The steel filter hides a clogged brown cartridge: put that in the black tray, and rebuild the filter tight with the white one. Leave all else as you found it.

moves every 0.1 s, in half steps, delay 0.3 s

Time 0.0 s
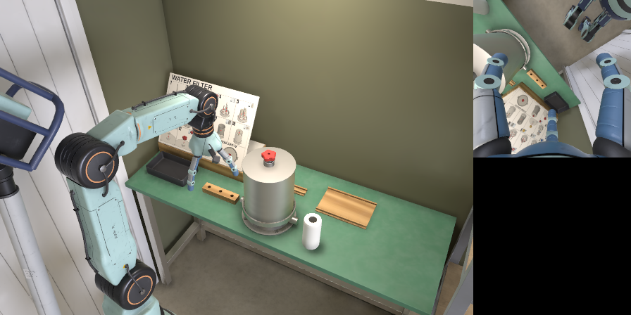C541 R467718486500600500401500511142t500418647i571541647m429541647e412647420

hold
R500496500
R500484500e502486499
R500470500e500468497
R500458500e503458498
R500450500e502458499
R501448502e502460499
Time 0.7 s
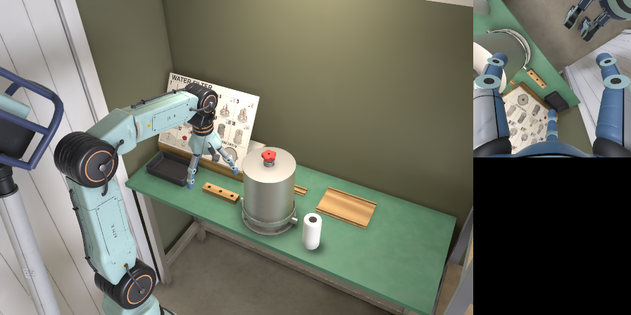C541 R467715486500600500401500511142t500418647i571541647m429541647e412646420

R500456503e502462499
R498462501e502462499
R500460500e500460497
R500458500e502458499
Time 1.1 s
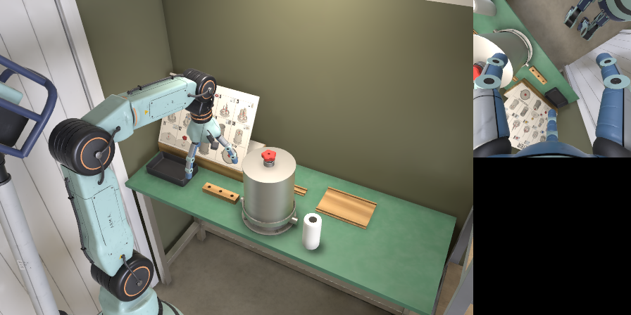C541 R467705486500600500401500511142t500418647i571541647m429541647e412637419

R501456502e502456499
R501458502e502456499
R500460500e500454497
R499470498e502454499
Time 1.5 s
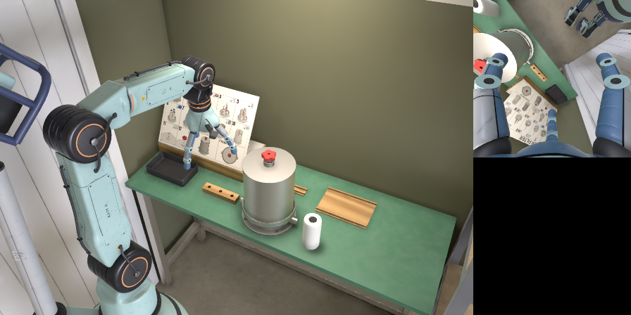C541 R467696486500600500401500511142t500418647i571541647m429541647e412628419

R499484498e502464499
hold
hold
R500498497
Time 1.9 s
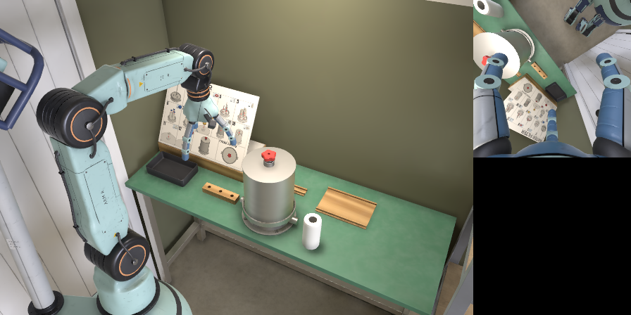C541 R467688486500600500401500511142t500418647i571541647m429541647e413618419

hold
hold
R495512516500508500500t500511500i491495500m509495500
R489524528500522500500t500512500i490494500m510494500
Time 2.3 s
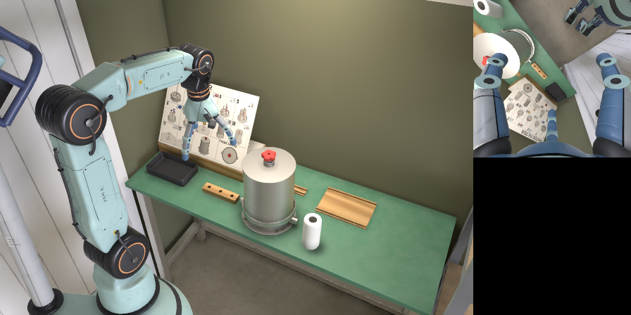C541 R467688486500600500401500511142t500418647i571541647m429541647e413616419

R485530539500544500500t500511499i491495499m509495499
R484532545500564500500t500507499i491495499m509495499
R486530541500572500500t500506500i490495500m510494500
R488526534501576502500t500505500i489494500m511494500
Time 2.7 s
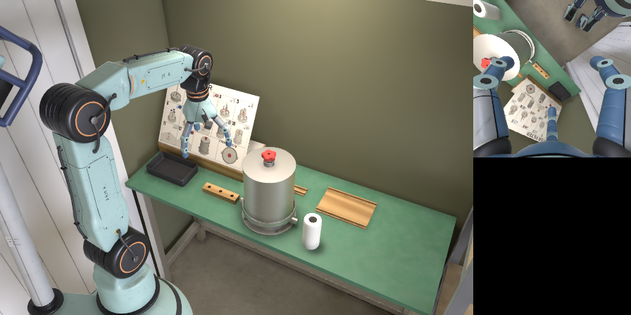C541 R465692490500600499403500522126t500429647i562536647m438536647e414616421

R489524531503576500500t500506500i489494500m511494500
R489522528502576499500t500507500i496497500m504498500
R489522528500576500500t500508500i496497500m504497500
R491522527501576502500t500508500i497498500m503498500
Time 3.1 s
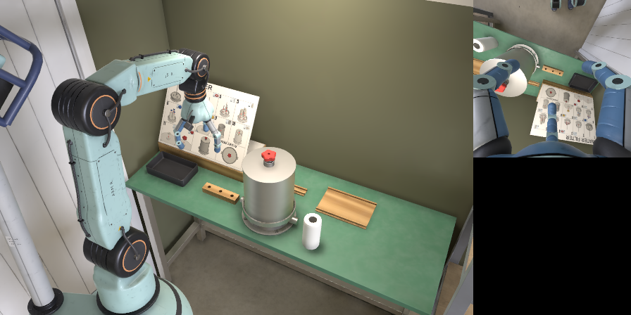C541 R462698499500600499428500570103t500437647i550529647m450529647e418617427

R491522527501574502500t500500501i494497500m506496500
R489522528500574500500t500513499i478487496m522488496
R490522530500576500500t500503500i500500501m500501500
R489524531500576500500t500500499i504502501m496502501
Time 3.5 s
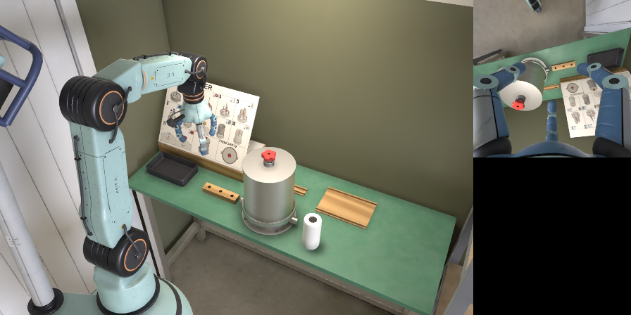C541 R460703505500600500478500598089t500446647i545526647m455526647e420618431

R486530538502576499500t500497500i511506501m489506501
R484534542502570499500
R485530539501550502500
R488524534501528502500
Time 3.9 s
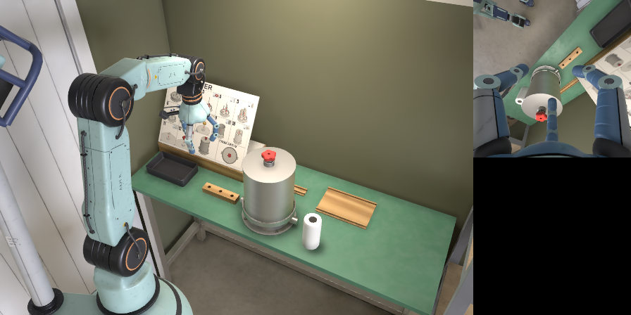C541 R458708512500600499534501594080t500449646i540523647m460523647e422620437

R493514518
R496504505
R500500500
hold
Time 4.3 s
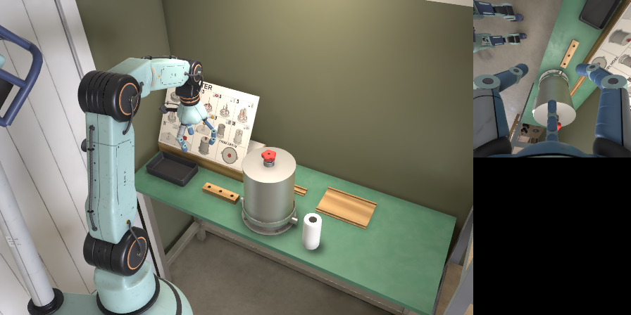C541 R455714520500600499562501578085t500449646i544525647m456525646e425623444

R500500500500502500500
hold
B501498499
B503494495
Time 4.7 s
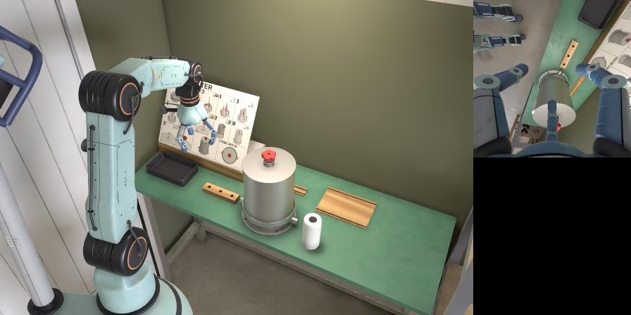C541 R455715520500600500562500578085t500449646i544525647m456525646e425623445

B505488489
B508481482
B511475478
B513470474
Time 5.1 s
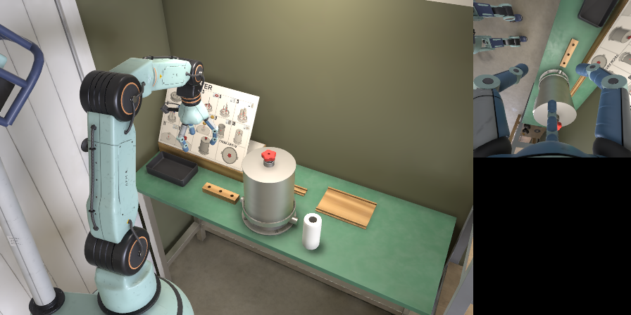C541 R457714520500600500564500577085t500449646i544525647m456525646e426623445

B513467471
B514466470
B514466470
B514467471
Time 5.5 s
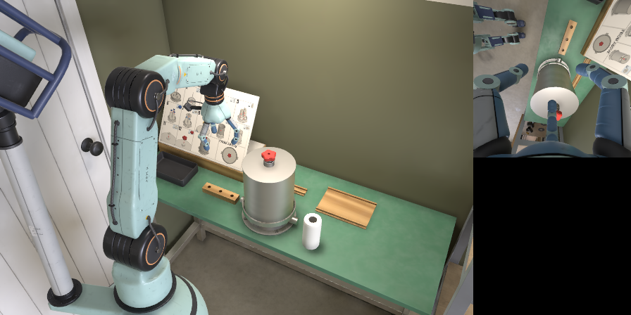C541 R477715521500600500569500572085t500449646i544525647m456525646e438623448

B513469472
B511473476
B509478481
B507484486
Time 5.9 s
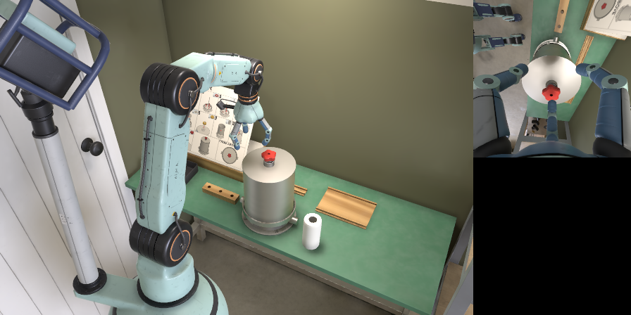C541 R502715519500600500575500566085t500449646i544525647m456525646e457623449

B504491491
hold
hold
hold
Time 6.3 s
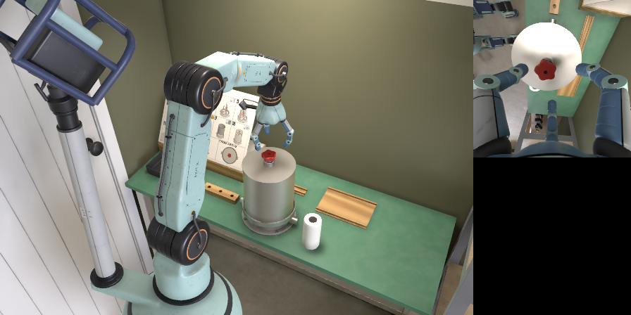C541 R516715516500600500578501562085t500449646i544525647m456525646e469623450

hold
hold
R504518498
R505536497
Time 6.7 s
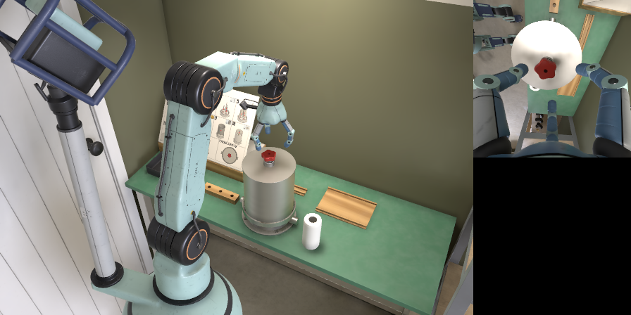C541 R516714516500600500579500562085t500449646i544525647m456525646e470623450

R505550497
R506552499
R512538505
R521518509
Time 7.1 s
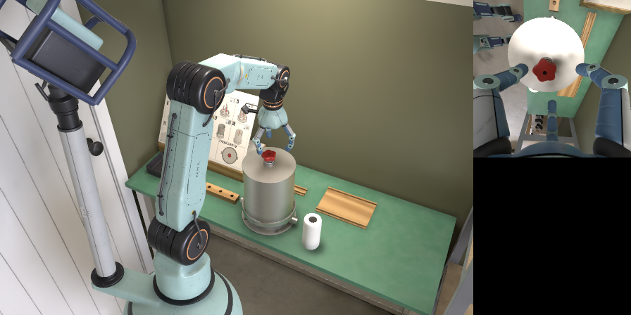C541 R517718516500600500579500562085t500449646i544525647m456525646e471623451

R531506497
R541502485501502498500
R546502491t500507500
R545502506t500509500
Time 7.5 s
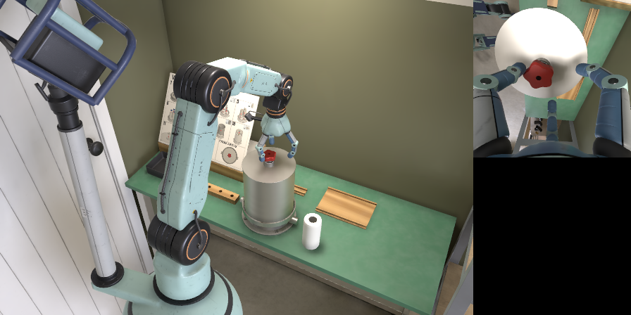C541 R520726517499600499579501562089t500444646i544525647m456525646e474626455

R535502524t500509500
R523500538t500508500
R503500547t500506500
R485500550
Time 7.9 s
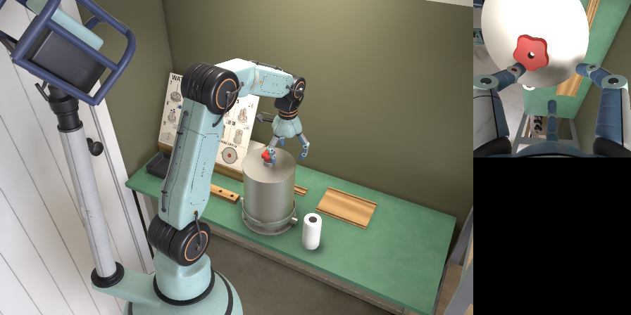C541 R528726515499600500579501561088t500446646i544525647m456525646e478627456

R467500543t500499501
R459500531t500496501
R454500511t500493501
R454498496t500492500
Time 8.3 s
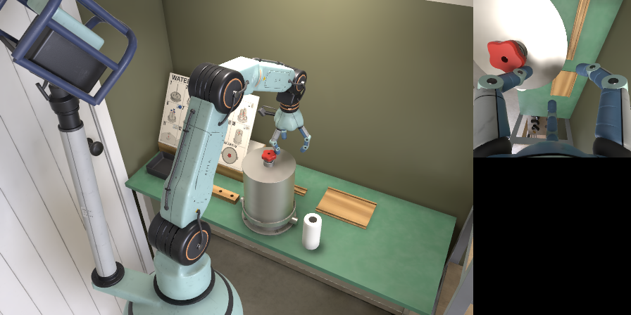C541 R530726525500600500579500561080t500457646i544525647m456525646e480631461

R462498477t500490500
R478498461t500490500
R496500452t500492500
R515500447t500495500
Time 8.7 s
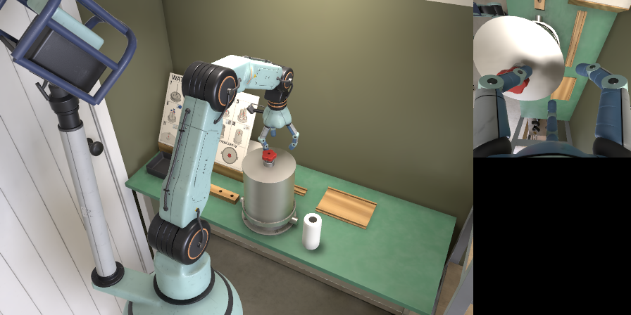C541 R521726527500600500579500561082t500455647i544525647m456525646e477630461

R531498456t500501500
R541498469t500504500
R546500489t500506500
R544500503t500508500
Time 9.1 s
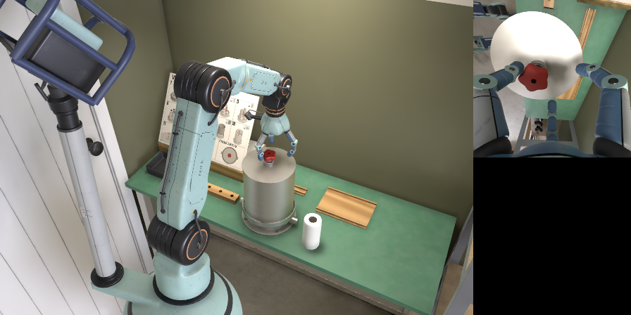C541 R520726517500600500580500560090t500442646i544525647m456525646e474626456

R535500521t500509500
R523500538t500509500
R505500548500500500500t500508500
R484500551
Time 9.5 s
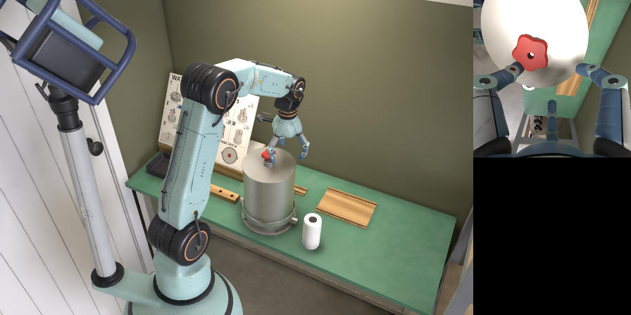C541 R529726515500600500579500561089t500445646i544525647m456525646e477627456

R467500543
R456500531t500497500
R453500513t500494501
R455498494t500492501
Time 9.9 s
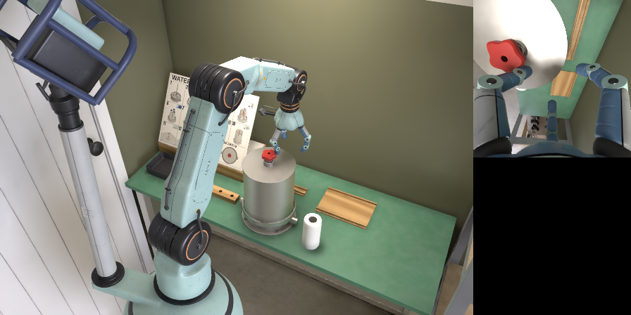C541 R530726525500600500579501562081t500457646i544525647m456525646e481631461

R464498475t500491501
R475500461t500490500
R496500452t500491500
R512498448t500494500
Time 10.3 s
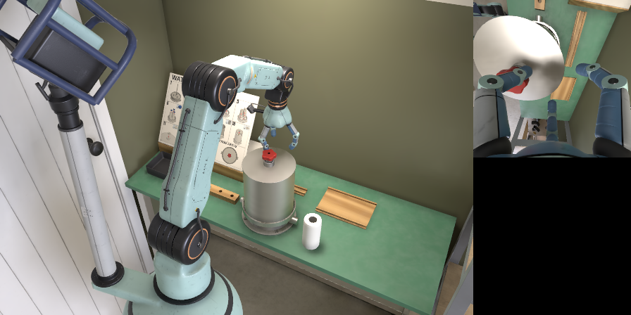C541 R521726527500600500579500561082t500455647i544525647m456525646e477630461

R515498466
Rt500503500
Rt500505500
Rt500506500
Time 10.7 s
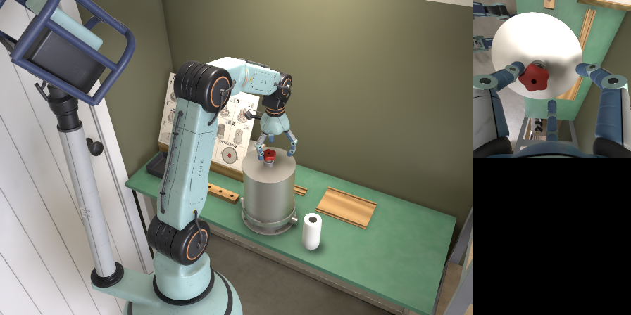C541 R520726518500600500580500561090t500443647i544525647m456525646e474626455

R504500498t500507500
R520500488t500508500
R538500482t500509500
R546500491t500510500
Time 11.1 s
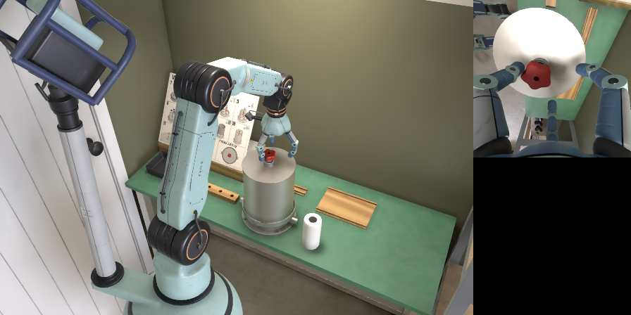C541 R520726517500600500579500561089t500443647i544525647m456525646e474626455

R545500506t500511500
R535500524t500511499
R521500538
R503500547
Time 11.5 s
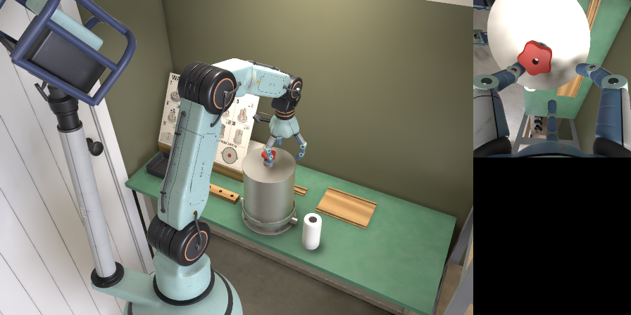C541 R527726514499600500579501561087t500446647i544525647m456525646e476626455

R486500548t500501500
R470500543t500498501
R459500531t500495501
R453498513t500493501
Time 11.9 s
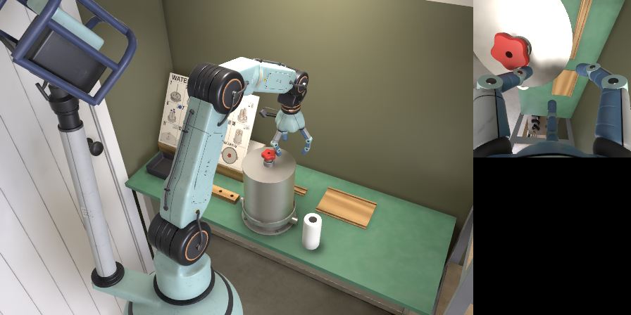C541 R531726522500600500579500561080t500457646i544525647m456525646e480630460

R455498494t500492501
R465500476t500491500
R477500462t500490500
R496500452t500491500
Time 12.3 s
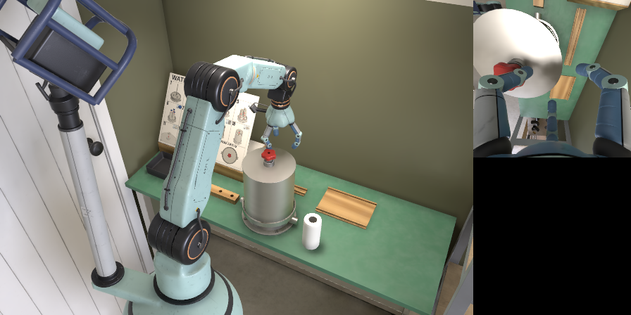C541 R523726528500600500579500561080t500457646i544525647m456525646e478630462

R515498445t500493500
R534498453t500500501
R541500469t500504500
R543500489t500506500
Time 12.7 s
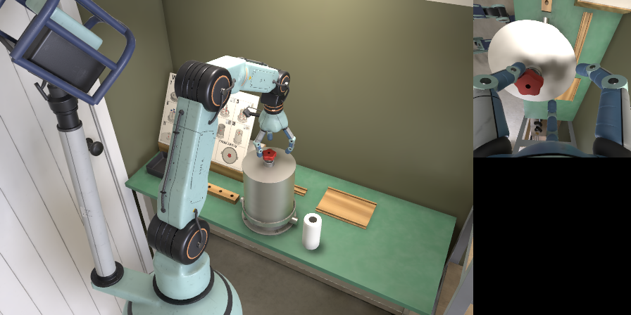C541 R519726520500600500580500560089t500443646i544525647m456525646e474627457

R543500504t500508500
R536500522t500509500
R523500538t500509500
R503500547t500508500
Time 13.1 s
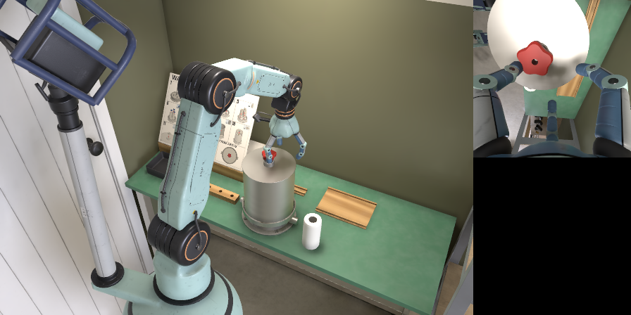C541 R527726515499600500579500561090t500442646i544525647m456525646e476626455

R484500551t500505500
R467500543
R457500530t500497500
R453500513t500494500
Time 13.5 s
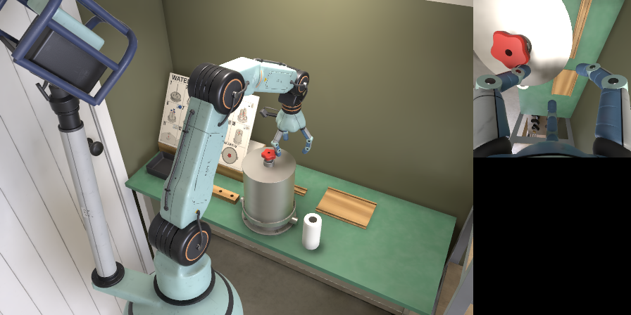C541 R531726522500600500579501562082t500455646i544525647m456525646e480630460

R454500496t500492500
R462500477t500491500
R475500461t500491501
R496500452t500492501
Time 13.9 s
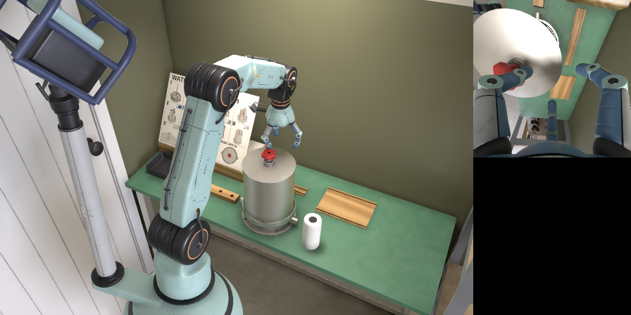C541 R523726528500600500579500561081t500456646i544525647m456525646e478630462

R512500448
R511500462
R497500479t500504500
R483500486t500504500
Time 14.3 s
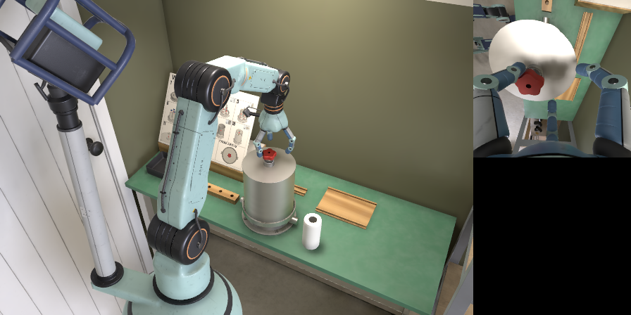C541 R519726520500600500580500560089t500444647i544525647m456525646e474627457

R479500485t500504500
R482498485
R485498487
R489500494
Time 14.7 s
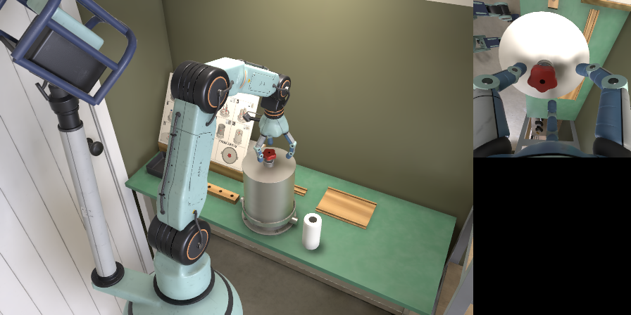C541 R518726516500600500579500561087t500447647i544525647m456525646e473625453

hold
R500500500
hold
Rt500506500i495497500m505497500
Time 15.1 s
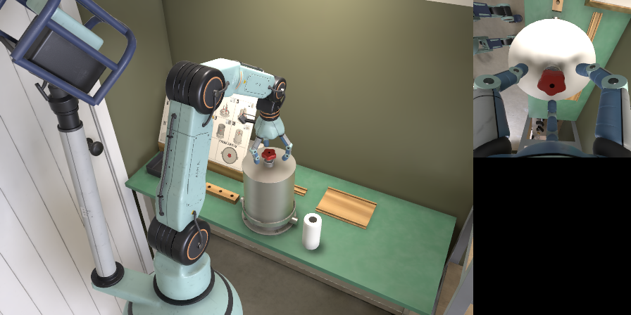C541 R515726513500600500579500561086t500449647i544525647m456525646e470623451

Rt500512500i489494500m511494500
Rt500512500
Rt500512500i489494500m510494500
Rt500513500i489494500m510494500
Rt500513500i489494500m510494500
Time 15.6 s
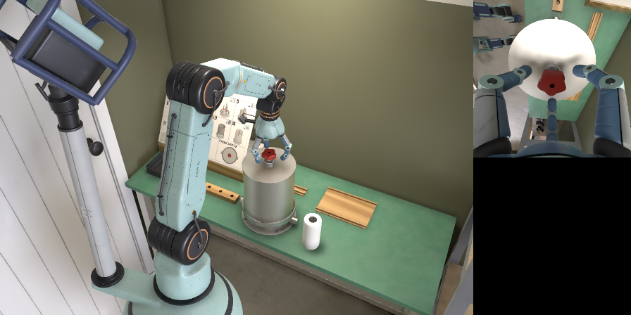C541 R515726513500600500579500561070t500457647i537521647m463522646e470623451

Rt500513500i489494500m510494500
Rt500501499i500500499m510494500
Rt500506497i494496497m504497498
Rt500515494i483489492m514492493
